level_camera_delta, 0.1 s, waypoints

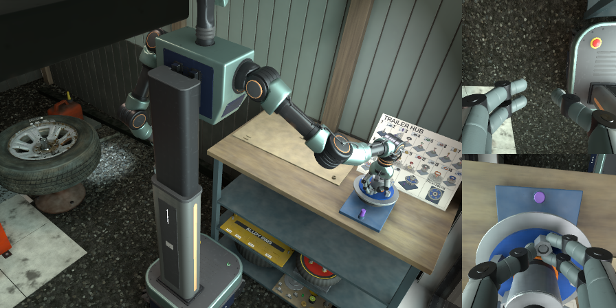R 650 1051 1140, -1 100 1, -87 -1 50, 5, tips 0 -9 143, 12 17 147, -12 10 146. L -290 1369 1514, -11 99 6, 73 12 -67, 30, tips 0 24 145, 12 -23 147, -12 -23 147. Base. Camera 2028, 4 62 79, 100 -6 0

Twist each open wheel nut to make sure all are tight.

R500478499500499499503t500498500i500500500m500502500 L499500500500501501501t500500500i500500500m500500500 B500500500
